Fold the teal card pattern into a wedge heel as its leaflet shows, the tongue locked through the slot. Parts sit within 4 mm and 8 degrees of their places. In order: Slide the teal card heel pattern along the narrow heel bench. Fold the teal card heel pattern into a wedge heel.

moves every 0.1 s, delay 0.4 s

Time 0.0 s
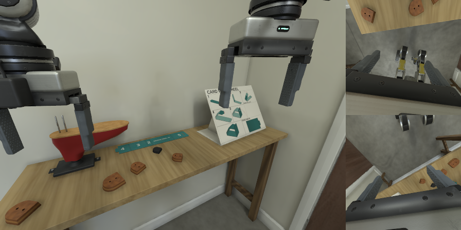C518 R539518313500600500401500488110e592484268 L449536303500600500599500512110e398494253

hold
B500500496
B500500486
B500500472
R501500500 B500500459
L501500500 B500500448
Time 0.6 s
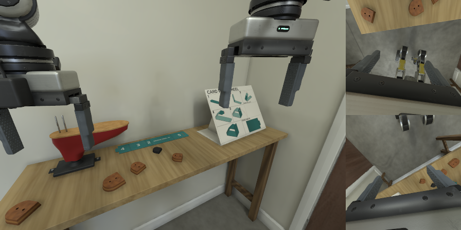C518 R539518313500600500401500488110e592484268 L449536303500600500599500512110e398494253

B500500439
L501500501 B500500433
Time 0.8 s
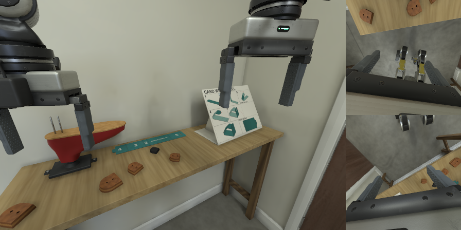C518 R539518313500600500401500488110e592484269 L449536303500600500599500512110e398494252

R501500499 B500500429
B500500428
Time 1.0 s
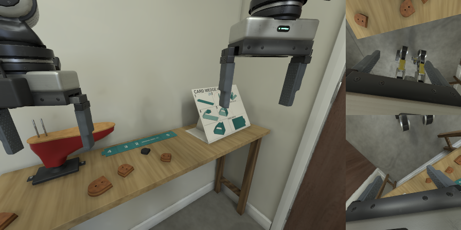C518 R540518313500600500401500488110e591484270 L449536303500600500599500512110e398494251

B500500429
B500500434
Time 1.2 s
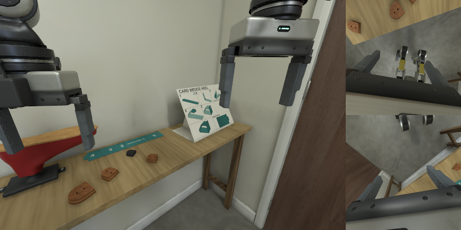C518 R540518313500600500401500488110e591484270 L449536303500600500599500512110e398494250

B500500441
B500500451
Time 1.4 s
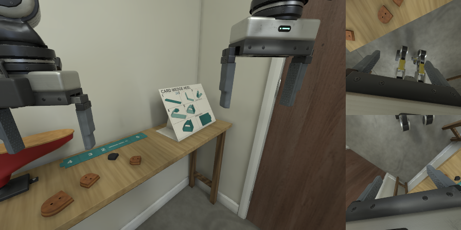C518 R540518313500600500401500488110e591484270 L449536303500600500599500512110e398494250

R499500501 B500500463
L499500499 B500500475
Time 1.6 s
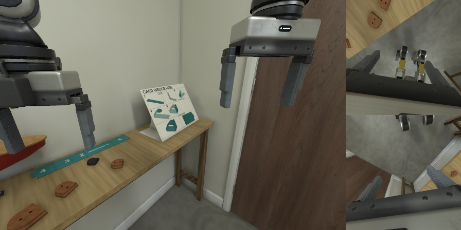C518 R540518312500600500401500488110e591484270 L449536303500600500599500512110e398494250

B500500488
R499500500 B504500496
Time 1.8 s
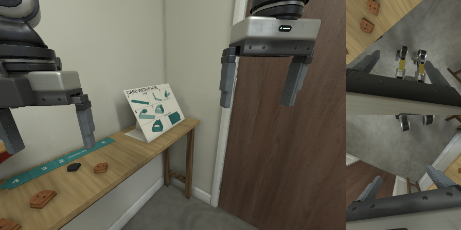C518 R540518312500600500401500488110e592484270 L449536303500600500599500512110e398494251

L499500500 B513500495
B524500488
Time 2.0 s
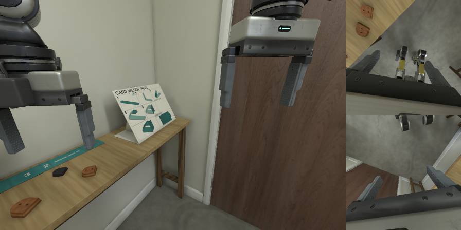C518 R540518313500600500401500488110e592484268 L449536303500600500599500512110e399494253

B534499481
B543499476
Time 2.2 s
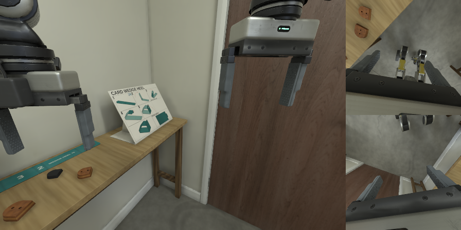C518 R540518313500600500401500488110e592484268 L449536303500600500599500512110e398494253

L501500501 B551499473
B558499470
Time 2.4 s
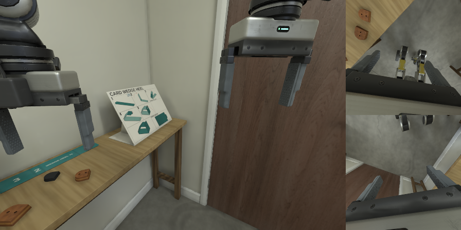C518 R539518313500600500401500488110e592484268 L449536303500600500599500512110e398494251

B562498467
R501500500 B564498466
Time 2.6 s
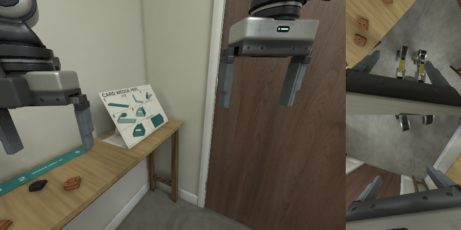C518 R539518313500600500401500488110e592484267 L449536303500600500599500512110e398494250

B565498465
B564498465
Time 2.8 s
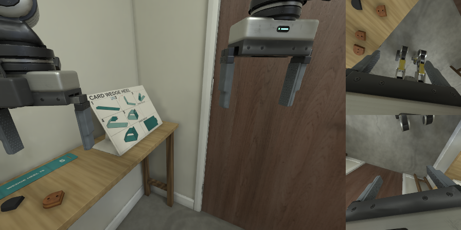C518 R539518313500600500401500488110e592484268 L449536303500600500599500512110e399494253

B561498467
B557498470
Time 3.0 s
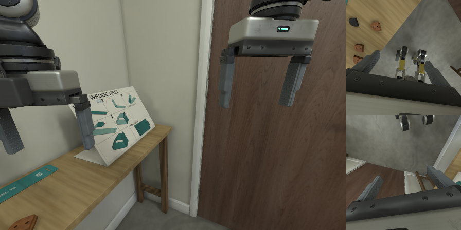C518 R540518313500600500401500488110e592484268 L449536303500600500599500512110e398494253

B551498473
B544499476
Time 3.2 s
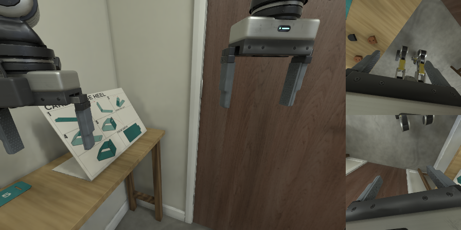C518 R540518313500600500401500488110e593484268 L449536303500600500599500512110e399494253

B535500481
R499500499 B525500487
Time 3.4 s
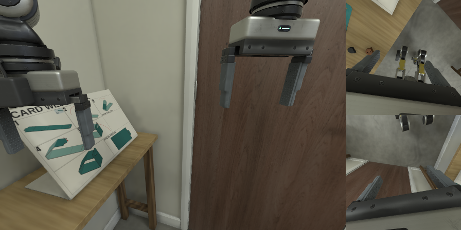C518 R540518313500600500401500488110e593484268 L449536303500600500599500512110e399494253

B514500492
B505500498
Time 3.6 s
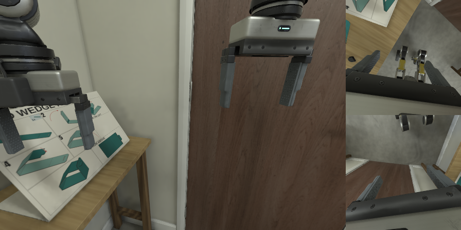C519 R540518313500600500401500488110e592484266 L449536303500600500599500512110e398494249

R500499499 B500500505
L499500499 B499500512
